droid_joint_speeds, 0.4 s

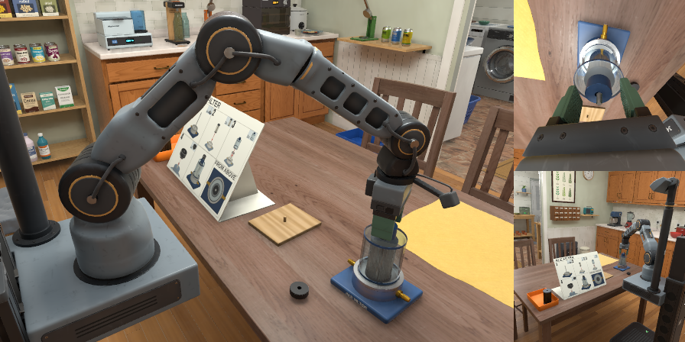R joints 29 39 84 0 57 -143, 524 -252 928, 1 0 -100, -91 -41 -1, 62. Torso joints 483. Base. Camera -44 -634 1358, 50 74 -45, 83 -56 0

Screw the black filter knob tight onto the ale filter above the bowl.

[0.00, -0.27, 0.09, 0.00, 0.18, 0.00, 0.34, 0.000, 0.000, 0.000, 0.000]
